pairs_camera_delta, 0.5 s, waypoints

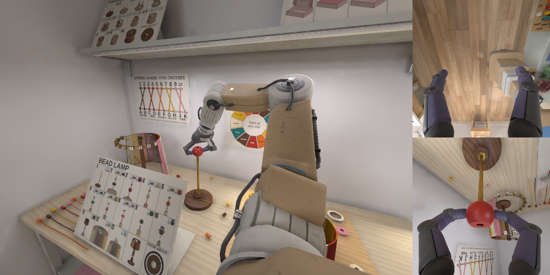R -43 68 717, -27 67 70, -86 16 -48, 41, tips 0 -31 130, 0 27 131. L -513 371 -172, 0 95 33, 36 -30 88, 126, tips 0 75 146, 0 -74 147. Base. Head -69 19. Camera 550, 0 -95 -33

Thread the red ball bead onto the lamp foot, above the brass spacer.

R: position x=+0 y=+82 z=+28 grip=-15 thumb thumb_x=+0 thumb_y=+4 thumb_z=-1 index index_x=+0 index_y=-6 index_z=-2 | L: position x=+0 y=+0 z=+0 | head pan=+0.0 tilt=+0.2
